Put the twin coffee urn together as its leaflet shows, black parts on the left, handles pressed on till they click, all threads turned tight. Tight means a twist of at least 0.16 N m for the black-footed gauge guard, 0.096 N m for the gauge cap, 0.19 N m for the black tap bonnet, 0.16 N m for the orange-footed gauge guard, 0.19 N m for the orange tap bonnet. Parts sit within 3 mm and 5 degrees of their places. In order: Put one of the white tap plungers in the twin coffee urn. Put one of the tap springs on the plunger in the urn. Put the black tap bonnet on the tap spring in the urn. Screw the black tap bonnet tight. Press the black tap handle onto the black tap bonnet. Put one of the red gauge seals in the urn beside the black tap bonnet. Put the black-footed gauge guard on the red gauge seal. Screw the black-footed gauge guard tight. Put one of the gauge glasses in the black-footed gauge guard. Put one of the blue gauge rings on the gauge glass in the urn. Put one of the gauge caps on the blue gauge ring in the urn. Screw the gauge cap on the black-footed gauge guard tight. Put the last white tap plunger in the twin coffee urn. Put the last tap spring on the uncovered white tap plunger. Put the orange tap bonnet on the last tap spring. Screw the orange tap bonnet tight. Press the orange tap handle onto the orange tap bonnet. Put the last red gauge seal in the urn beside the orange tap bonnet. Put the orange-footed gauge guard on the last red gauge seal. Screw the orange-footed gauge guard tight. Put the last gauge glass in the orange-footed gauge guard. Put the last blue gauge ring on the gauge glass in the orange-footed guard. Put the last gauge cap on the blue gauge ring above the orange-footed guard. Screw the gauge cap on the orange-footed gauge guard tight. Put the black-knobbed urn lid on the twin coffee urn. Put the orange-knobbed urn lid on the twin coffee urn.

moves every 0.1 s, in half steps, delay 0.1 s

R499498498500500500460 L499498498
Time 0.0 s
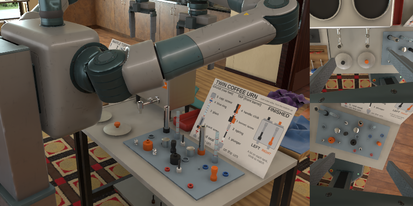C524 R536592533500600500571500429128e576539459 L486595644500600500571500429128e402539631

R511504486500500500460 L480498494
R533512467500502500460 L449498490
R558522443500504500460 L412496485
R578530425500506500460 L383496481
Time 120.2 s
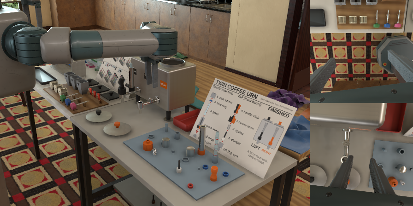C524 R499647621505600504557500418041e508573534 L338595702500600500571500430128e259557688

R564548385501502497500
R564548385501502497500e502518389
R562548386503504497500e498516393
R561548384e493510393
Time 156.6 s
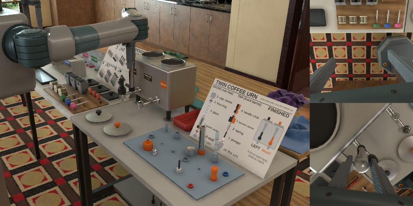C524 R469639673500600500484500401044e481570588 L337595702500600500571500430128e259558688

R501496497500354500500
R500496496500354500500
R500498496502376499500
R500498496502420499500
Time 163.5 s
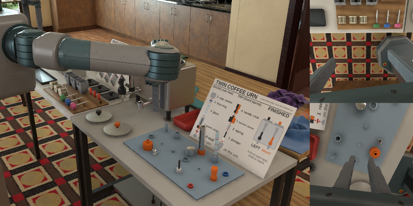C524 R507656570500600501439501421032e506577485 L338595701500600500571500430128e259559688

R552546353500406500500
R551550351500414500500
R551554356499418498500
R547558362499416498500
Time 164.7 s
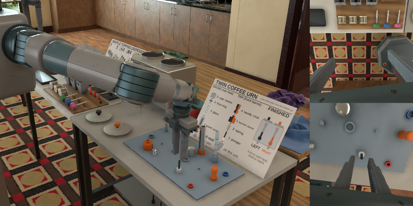C524 R525680521500600500560500420032e489579452 L338595701500600500571500430128e260558688

R499518498
R499538498
R500548500502498499500e512508517
R500544500e512504517
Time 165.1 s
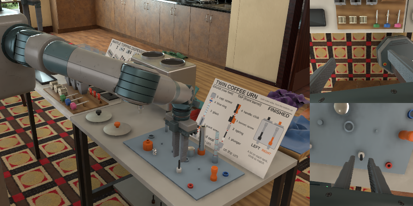C524 R525685521500600500561500420032e490580453 L338595701500600500571500430128e260558688

R500534500
R499528498500500500500
R497518499
hold
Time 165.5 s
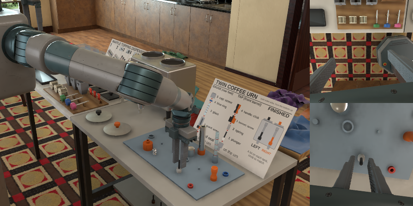C524 R525690521500600501561501421032e491580455 L338595701500600500571500430128e260559688

hold
hold
R498498496500500500468
hold
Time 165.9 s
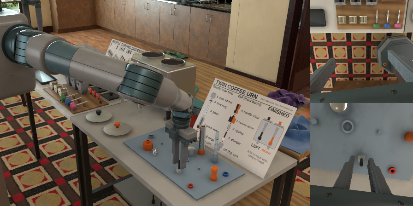C524 R525690521500600500561500421018e492581455 L338595701500600500571500430128e260559688

R499498498
hold
R498482501
R497452499
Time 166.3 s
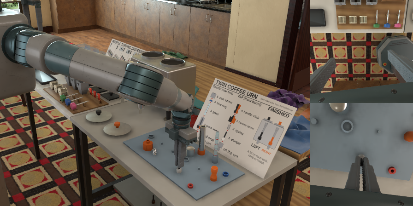C524 R525690521500600500561500421007e492581455 L338595701500600500571500430128e260559688

R493422510
R487400530
R474406558
R464426589
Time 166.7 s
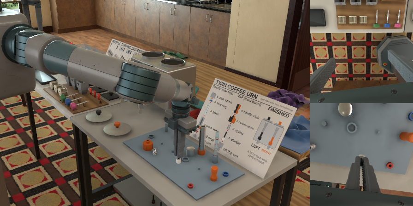C524 R524676525500600501561500421007e490578453 L338595701500600500571500430128e260558688

R457452612
R453468623
R450474626
R446478628e550502600
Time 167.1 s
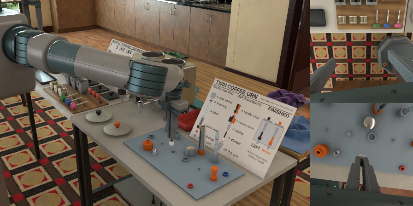C524 R517670542500600500561500421007e495579461 L338595702500600500571500430128e260558688

R446478628
R446478628
R448478627
R448478627
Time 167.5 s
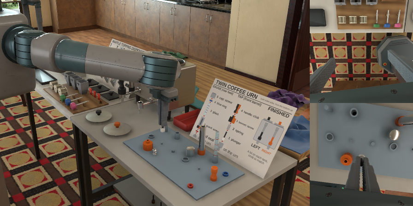C524 R507666566500600500561500421007e505579483 L338595701500600500571500430128e260559688

R448478627
R448478627e522500631
R448478627e516496631
R448478627e510496632
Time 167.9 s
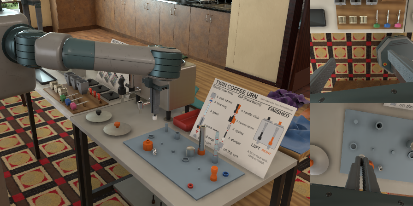C524 R499662588500600500561500421007e509580505 L338595702500600500571500430128e259558688

R448478627e502498635
R450478626502500499500e495498634
R450476626e489494630
R448478627e481496632
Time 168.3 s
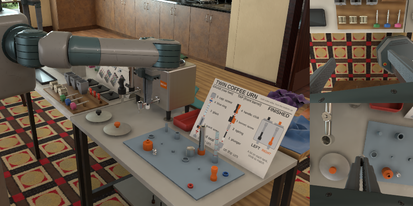C524 R491659610500600500561500421007e509579527 L338595702500600500571500430128e259559688

R452486616e476500625
R458500600e475506604
R471510571
R482508539
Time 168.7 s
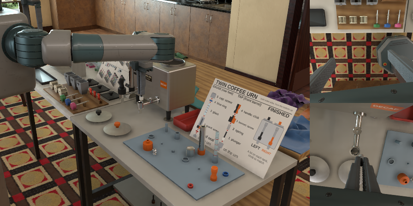C524 R483658628500600500561500421007e505579546 L337595702500600500571500430128e259558688

hold
hold
hold
hold
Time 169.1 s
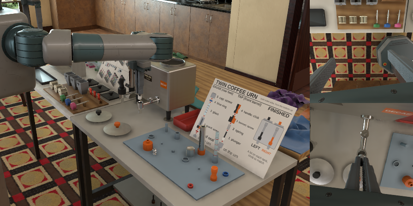C524 R482659629500600501561500421007e504580547 L338595702500600500571500430128e259558688

R502508499
R504518498
R504526498
R504528498
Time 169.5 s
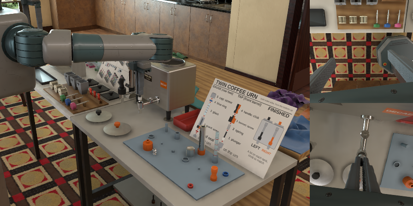C524 R483661630500600500561500421007e504580548 L337595702500600500571500430128e259558688

R501534497
R499538498
R498536496500500500500
R499528498
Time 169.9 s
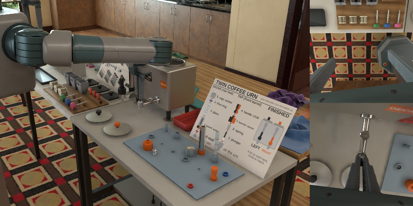C524 R483668630500600500561500421007e504584548 L337595702500600500571500430128e259558688

R499516498
hold
hold
hold
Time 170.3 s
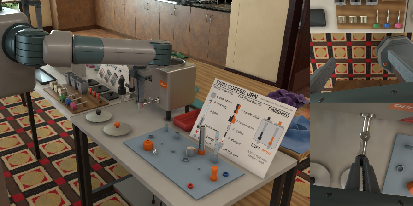C524 R483670630500600500561500421007e503586548 L337595702500600500571500430128e259558688

R501498497500500500513
hold
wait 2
R498494496
R498470496500502500500
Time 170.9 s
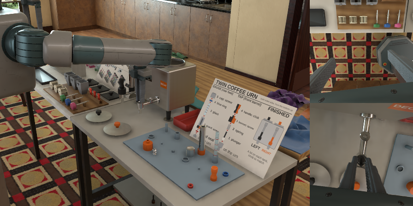C524 R483670630500600500561500421020e503586548 L337595702500600500571500430128e259558688

R499444494500506500514
R504430485500518500500
R507434468500532500500
R513458441500540500500
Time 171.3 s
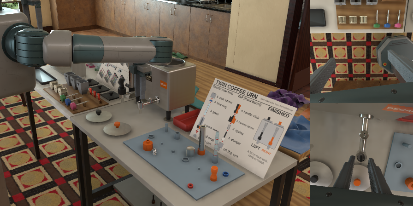C524 R483663629500600500558500418034e504582547 L337595702500600500571500430128e259558688

R519488417501544502500
R525514396501544502500
R527532386501546502500
R528542382498546501500e514512395
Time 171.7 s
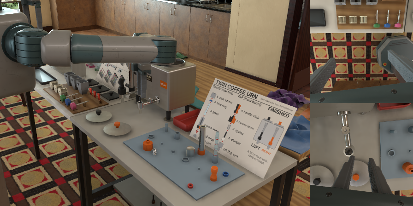C524 R487660615500600501533501406034e508581530 L338595702500600500571500430128e259558688

R527546380498546501500e508514393
R527546380498544501500
R527546380500544500500
R526546378500546500500
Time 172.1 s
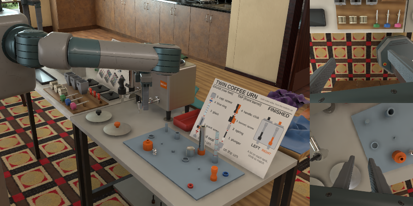C524 R491667596500600500508500400034e509584511 L337595702500600500571500430128e259559688

R526548378500546500500
R527546380500546500500
R529546379500544500500
R527546380500542500500
